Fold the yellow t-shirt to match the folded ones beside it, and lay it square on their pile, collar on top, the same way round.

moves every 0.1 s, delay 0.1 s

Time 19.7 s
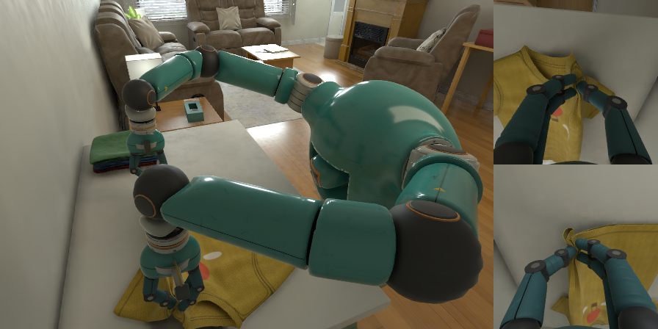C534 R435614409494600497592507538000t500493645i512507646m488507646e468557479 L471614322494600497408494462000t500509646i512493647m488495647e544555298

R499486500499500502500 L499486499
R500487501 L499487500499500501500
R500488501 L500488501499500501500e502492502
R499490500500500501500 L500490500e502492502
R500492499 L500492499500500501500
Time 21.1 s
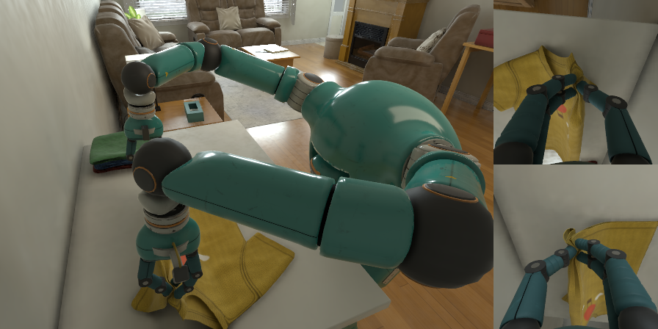C534 R435606409491600496592510538000t500493645i512507646m488507646e469552480 L471606322491600497408490462000t500509646i512493647m488495646e546550299

R498490499499500503500 L498490499499500503500
R498489499499500503500 L498489499499500503500
R497488500499500503500 L497488499499500503500
R497487499499500503500 L497486499498500503500
R496486499498500504500 L496485498498500504500
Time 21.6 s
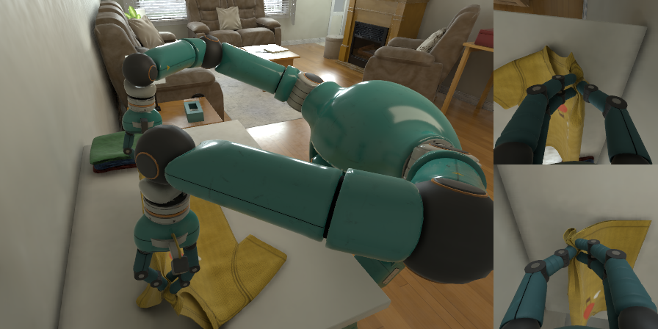C534 R434600409486599494591515538000t500493645i512507646m488507646e470550480 L470601322486599495409485462000t500509646i512493647m488495646e547548299

R496484498498500504500 L496484498499500504500
R496484498498500504500 L496484498499500504500
R496483498498500505500 L495483498498500505500
R495482498498501505500 L495482498497500505500
R494481497498500505500 L495482498498500505500
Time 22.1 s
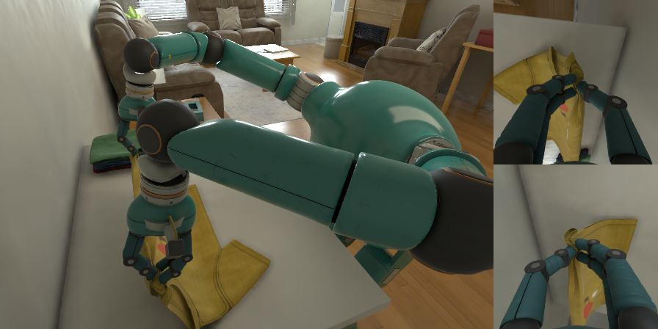C534 R431592408479597491590523537000t500493645i512507646m488507646e471547481 L467592321478597492410477463000t500509646i512493647m488495646e549545300

R494482497498500505500 L494481497498500505500
R494481497498500505500 L493481497498500505500
R493480498498500506500 L493481498498500505500
R493481498498500506500 L493481498498500506500
R493480497498500506500e504490498 L493480497497500506500
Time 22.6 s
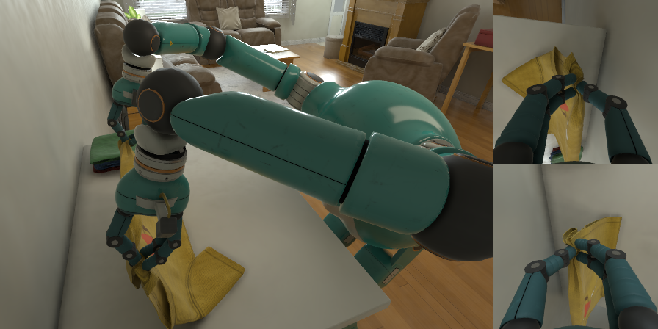C534 R428582406469594487587533536000t500493645i512506646m488507646e473544481 L464582319470595488413467464000t500509646i512493647m488495646e549542301

R493480496498500505500 L493480496497500506500
R492481497498500505500 L493480497498500505500
R492481497498500506500 L492481497498500506500
R492481497498500506500 L492481497497500506500
R492481497497500506500 L492481496497500506500
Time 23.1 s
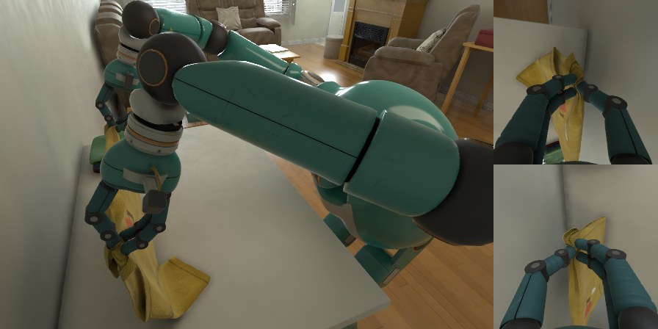C534 R423571405460590484583543535000t500493645i512506646m488507646e474540480 L459571318460590484417457466000t500509646i512494647m488495646e550539302

R492481497497500506500 L492481497498500506500e501491505
R491482497498500506500 L491482497498500506500e502493504
R491483496498500506500 L491483496498500506500
R491483496498500506500 L491484496498500506500
R492484496498500505500 L492484496498500505500
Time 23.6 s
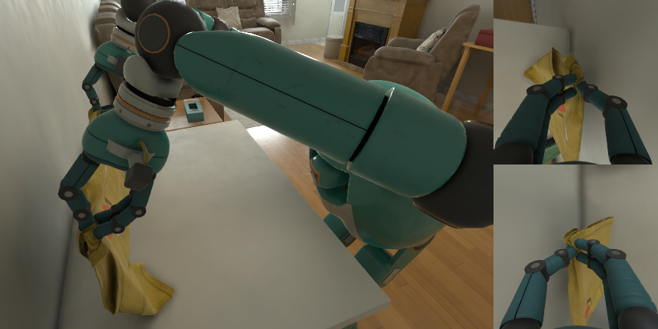C534 R418561403450584480578554532000t500493645i512506646m488507646e476538478 L455561316450584480422446468000t500509646i512494647m488495646e550536304

R492485497498500505500 L492484497497500505500
R492485497498500505500 L491485497497500505500
R492486497498500505500 L492486497498500505500
R492487497498500505500 L493487497499500505500
R493488497498500504500 L493488497499500504500
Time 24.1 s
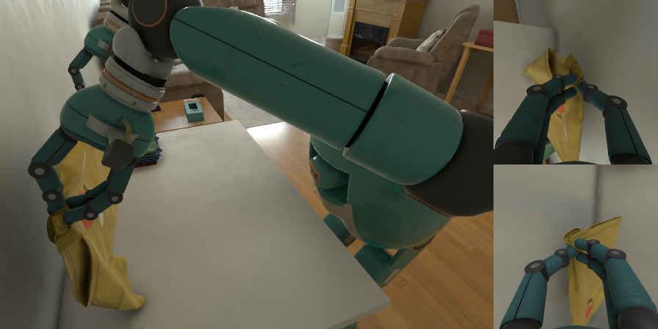C534 R414552401443579477573562530000t500493645i512506646m488507646e476536476 L450552314443578476427438470000t500509646i512494647m488495646e549534306

R494489497498500504500 L493490497498500503500
R494491498499500504500 L494491497498500503500
R495493498499500503500 L495492498499500503500
R495493498499500502500 L496493498499499503500
hold
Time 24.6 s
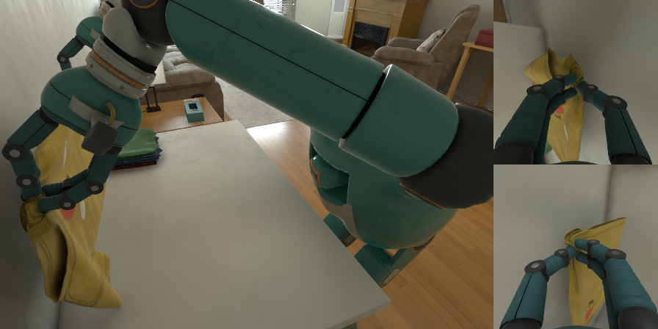C534 R410547399438574474568567529000t500493645i512506646m488507646e477535475 L446547312438574475431433472000t500509646i512494647m488495646e548533308

L499499500
hold
hold
hold
hold
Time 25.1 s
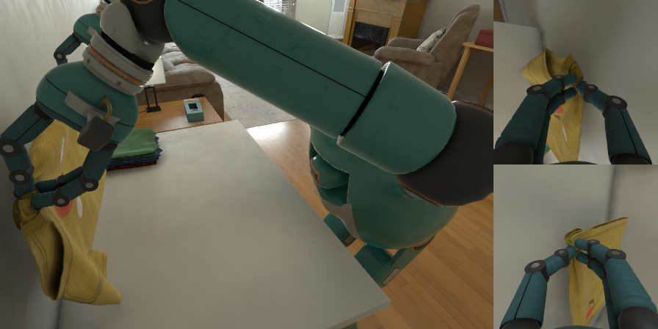C534 R410546399437573474568568528000t500493645i512506646m488507646e477535474 L446546312437573474432432472000t500509646i512494647m488495646e548533308

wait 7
R503502501 L503503501
R506505502500500499500 L506505502501500499500
R508507503 L508507502
R508507503501500499500 L509507503501500499500
R509508504501500499500 L509508504
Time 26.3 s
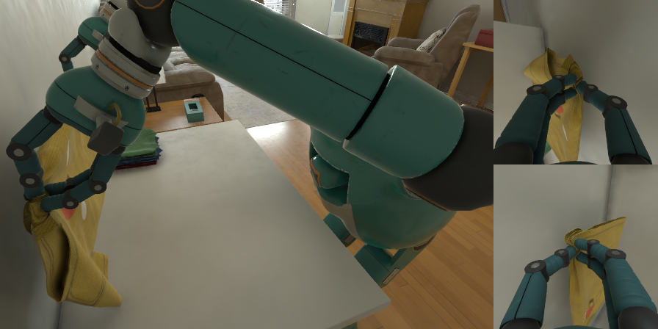C534 R412548400438574474568567528000t500493645i512506646m488507646e477535477 L448548313438574474432433471000t500509646i512494647m488495646e549534307

R509508505500500498500 L509508504500500498500
R510508505500500498500 L510508504501500498500
R511508505501500498500e502498507 L511508505501500498500
R512508504502500497500e503497507 L512508504501500497500
R513507504501500497500 L512508505501501497500
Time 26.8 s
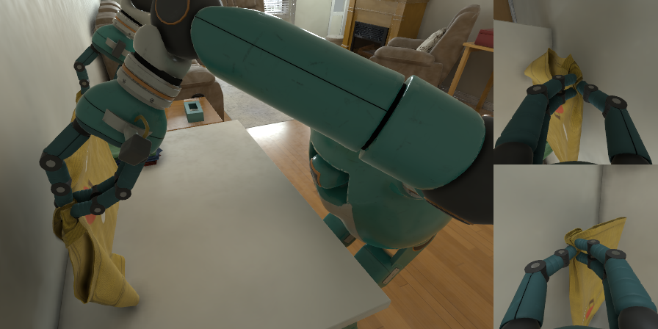C534 R417552402440576475570565529000t500493645i512506646m488507646e477536481 L453552315440576475430435471000t500509646i512494647m488495646e553535303

R512508506501500497500 L513508505502500497500
R512509506501500497500 L513508505501500497500
R513509505501500497500 L513508506501500497500
R514509505501500497500 L513508506501500497500
R513509506501500497500 L513509505502500497500
